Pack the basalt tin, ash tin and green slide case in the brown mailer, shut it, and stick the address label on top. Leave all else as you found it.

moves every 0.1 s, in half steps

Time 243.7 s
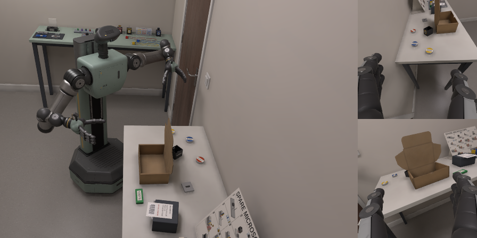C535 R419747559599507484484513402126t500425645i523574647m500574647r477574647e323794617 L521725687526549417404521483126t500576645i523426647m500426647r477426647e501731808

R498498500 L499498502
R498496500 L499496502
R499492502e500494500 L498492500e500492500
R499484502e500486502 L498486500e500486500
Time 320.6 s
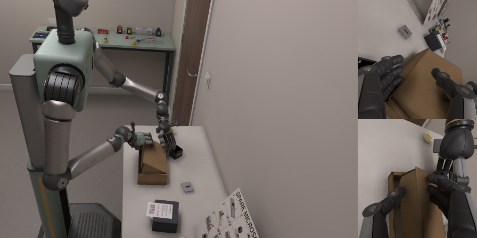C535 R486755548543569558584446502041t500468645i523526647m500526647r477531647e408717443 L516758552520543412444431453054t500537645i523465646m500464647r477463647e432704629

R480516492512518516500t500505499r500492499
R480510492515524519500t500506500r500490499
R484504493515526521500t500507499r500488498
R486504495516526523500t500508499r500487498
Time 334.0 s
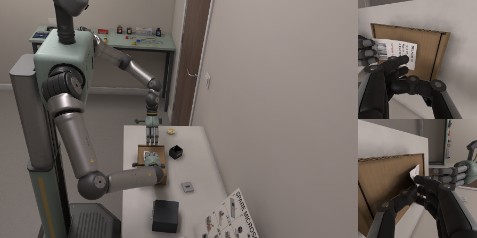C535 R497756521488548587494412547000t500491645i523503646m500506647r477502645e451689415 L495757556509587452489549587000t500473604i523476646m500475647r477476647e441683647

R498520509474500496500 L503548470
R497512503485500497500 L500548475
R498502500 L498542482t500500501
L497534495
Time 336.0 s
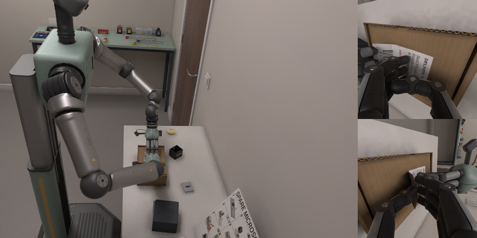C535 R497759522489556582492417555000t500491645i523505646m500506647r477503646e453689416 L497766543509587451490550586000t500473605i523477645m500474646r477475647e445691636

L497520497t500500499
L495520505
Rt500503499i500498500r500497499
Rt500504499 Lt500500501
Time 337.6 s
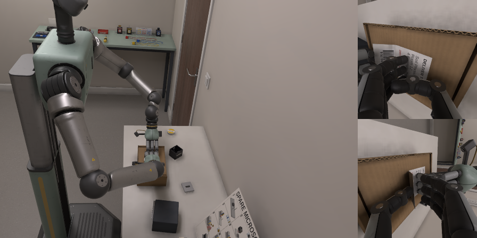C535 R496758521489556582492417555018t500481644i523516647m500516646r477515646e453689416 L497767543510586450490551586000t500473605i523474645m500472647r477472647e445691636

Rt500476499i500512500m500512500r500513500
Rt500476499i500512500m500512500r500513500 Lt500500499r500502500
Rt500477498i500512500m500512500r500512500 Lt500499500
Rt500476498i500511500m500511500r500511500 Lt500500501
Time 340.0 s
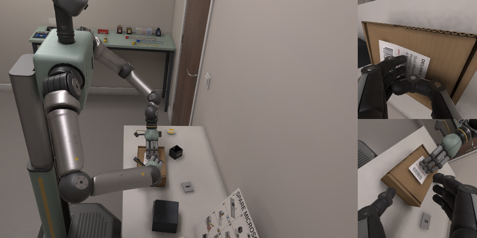C535 R497745494496559580553433552069t500451645i523537647m500537646r477538646e440674398 L497767542510586450490551586000t500475604i523471646m500470647r477470647e444691636

R466464444499532502500t500509500
R464470453499534502500
R464474459498534500500
R465476463498534500500 L497512505
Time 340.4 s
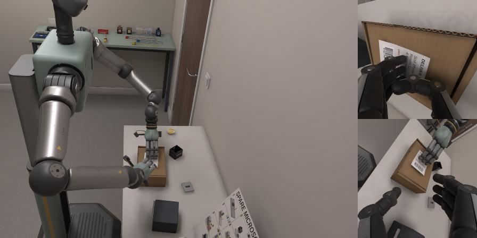C535 R489738483514561578565435539061t500459645i523537647m500537646r477538646e429651387 L497767542510586450490551586000t500475604i523471646m500470647r477470647e445692636

R473480471500526500500 L497504505
R483486481500518500500 L497496505t500500499
R492492492500510500500 L499496502
hold
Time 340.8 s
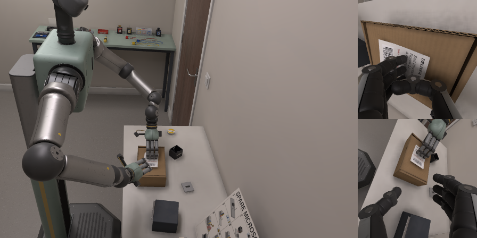C535 R486735478525562575571436529060t500459645i523537647m500537646r477538646e429636386 L497767543509587452490549587000t500475603i523473646m500471647r477471647e445691636

Lt500500499
Lt500501500
hold
hold
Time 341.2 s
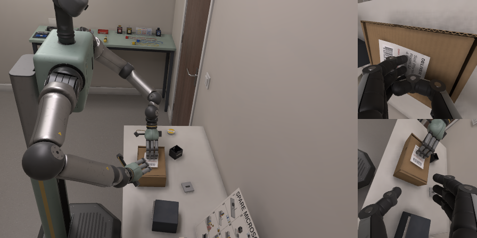C535 R486735478525561575571436529060t500459645i523537647m500537646r477538646e429636386 L497767543510587452490549587000t500476602i523473646m500472647r477471647e445691636

hold
Lt500500499
Lr500501500
L497498495
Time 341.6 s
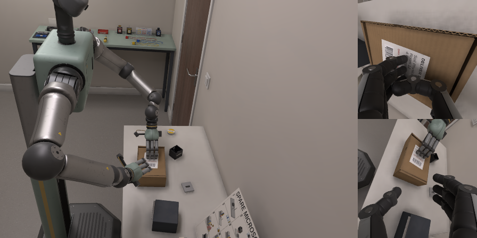C535 R486735478525561575571436529060t500459645i523537647m500537646r477538646e429636386 L497767543509587452490549587000t500476602i523473646m500472647r477472647e445691636

L492498475t500499498
L489500463
L493506479
L496510501
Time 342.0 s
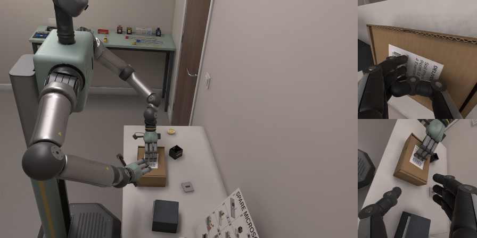C535 R486735478525561575571435529060t500459645i523537647m500537646r477538646e429636386 L496767537510587452490549587000t500475601i523473646m500472647r477472647e446693632

Lt500499500
L497508505t500499502m500502500
L498500499i500503500r500503500
L498496490t500499502
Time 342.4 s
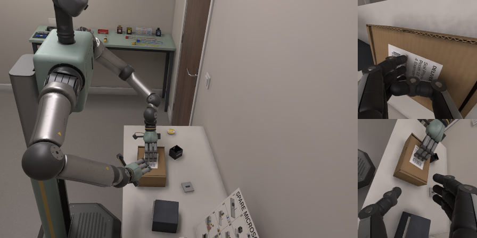C535 R486735478525561575571436529060t500459645i523537647m500537646r477538646e429636386 L496767537510587452490549587000t500474602i523473646m500472647r477472647e446693633

L500496473t500499502i500501500m500502500r500502500
L499500467m500499500
L498506484t500500499m500499500
L497510503t500501500
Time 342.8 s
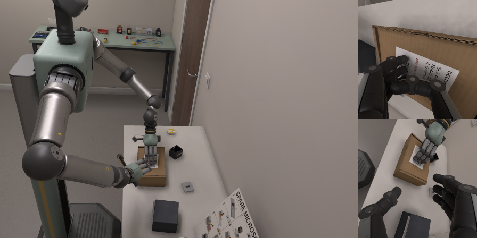C535 R486735478525561575571435529060t500459645i523537647m500537646r477538646e429636386 L496767532510587452490549587000t500473604i523474646m500472647r477473647e448694629

L498512509
L497508505i500502500m500501500
L498500499t500500501r500503500
L498496490t500499501
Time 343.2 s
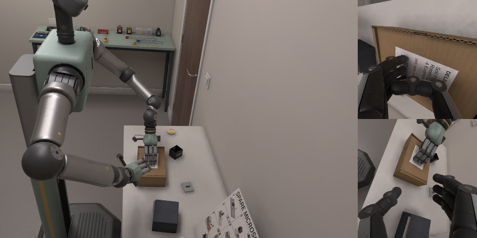C535 R486735478525561575571436529060t500459645i523537647m500537646r477538646e429636386 L496767532510587452490549586000t500474603i523472646m500471647r477472647e448694629

L500496473
L499500469t500500499i500499500r500499500
L498506484t500501500i500499500r500499500
L497510503t500501500
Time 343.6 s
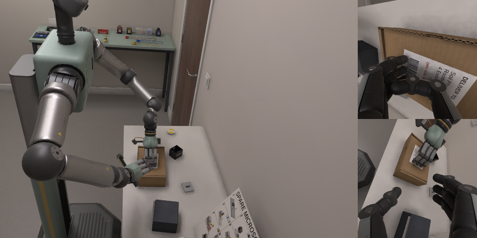C535 R486735478525561575571435529060t500460645i523537647m500537646r477538646e429636386 L496767527510587452490549587000t500474604i523473646m500472647r477473647e450695625

L496510507t500500499
L497506507i500501500r500501500
L497492505t500499500i500502500
L497480505
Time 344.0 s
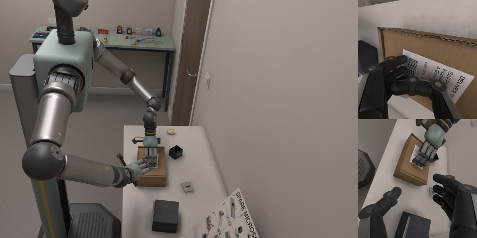C535 R486735478525561575571436529060t500460645i523537647m500537646r477538646e429636386 L496766528509587452489549587000t500473603i523473646m500472647r477472647e450695625

L499470502t500500501i500501500r500501500
L499472502t500501500
Lt500501500
hold
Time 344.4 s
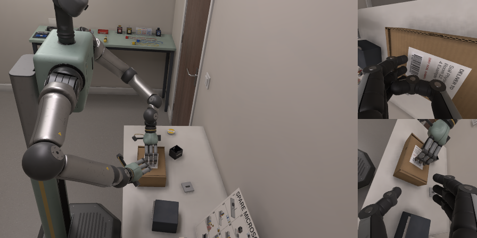C535 R486735478525561575571435529060t500460645i523537647m500537646r477538646e429636386 L496762528510587452489549587000t500474604i523474646m500472647r477473647e451694626

Lt500500499
L498498500
hold
Lt500499500
L497498503t500500501
L497496503t500500502
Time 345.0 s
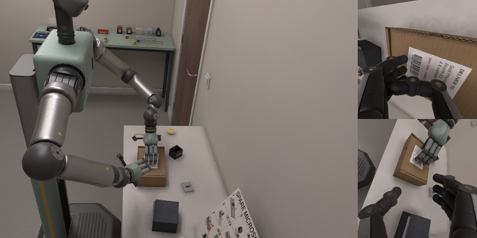C535 R486735478525561575571436529060t500459645i523537647m500537646r477538646e429636386 L496762528509587452490549587000t500473603i523474646m500472647r477473647e451694626

hold
Lt500500499
L496500501t500500499
L496498501t500504507i500506500m500508499r500507500
L496478507t500541539
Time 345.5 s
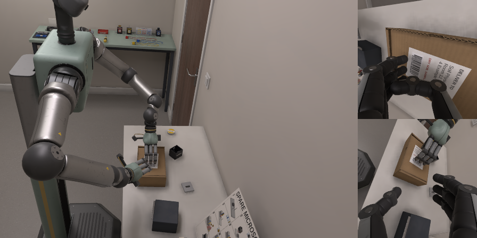C535 R486735478525561575571436529060t500460645i523537647m500537646r477538646e429636386 L496762528509587452489549587000t500473604i523474646m500472647r477473647e451694626

L496448519t500543538i500502501m500503500r500502500
L494428534497494503500t500547530i500496500m500496500r500496500
L488422546493486506500t500536513i500491500m500491500r500491500
L480434556491478506500t500527505i500489500m500489500r500489500
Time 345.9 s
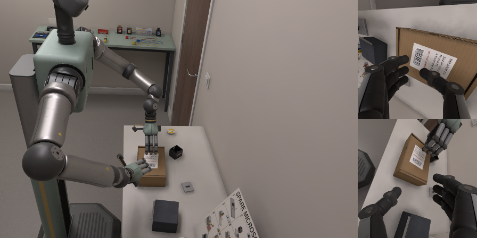C535 R486735478525561575571435529060t500460645i523537647m500537646r477538646e429636386 L495748534510586451484550585026t500518643i523474647m500474647r477474647e450689633

L475452559488474509500t500521502i500488500m500488500r500488500
L473468560486472509500t500517500i500488500m500488500r500488500
L474478557486470509500
L476482555486470509500e437478558
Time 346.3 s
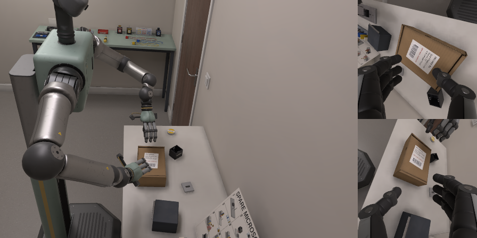C535 R486735478525561575571435529060t500459645i523537647m500537646r477538646e429636386 L490740547516582445464556574061t500540645i523461647m500461647r477461647e438686647

R498498500 L476484555486470509500t500503500
L476484555488470509500
L473484553488470509500
L475484553486470509500
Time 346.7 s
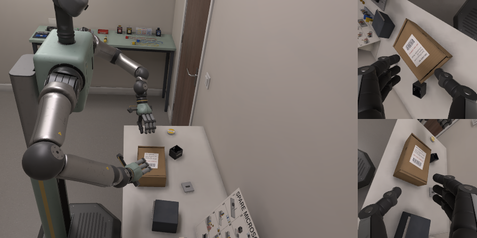C535 R486735478525561575571436529060t500459645i523537647m500537646r477538646e429636386 L486737557522579443447559560065t500542645i523459647m500459647r477459647e423679659

L475484553486470509500
L475484553486470509500
L476484555486470509500
L476484555486470509500
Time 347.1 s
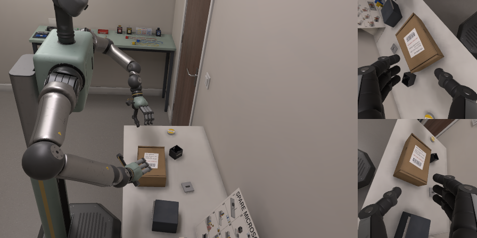C535 R486735478525561575571436529060t500460645i523537647m500537646r477538646e429636386 L480733570531574440429560537065t500543645i523459647m500459647r477459647e408668668

L475484553488470509500
L479486542489476507500
L484490530493484504500
L491494516494490501500
